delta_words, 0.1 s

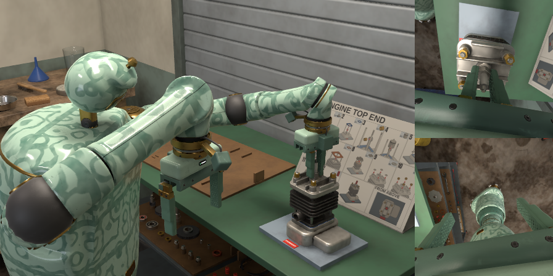R -37 488 840, 0 100 0, -65 0 -76, 110. L 264 625 1278, 0 100 0, 87 1 49, 20. Base. Camera 833, -1 38 93, 100 3 0

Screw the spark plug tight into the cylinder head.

R right 1 L down 1 cw 7 close 20 B500500500
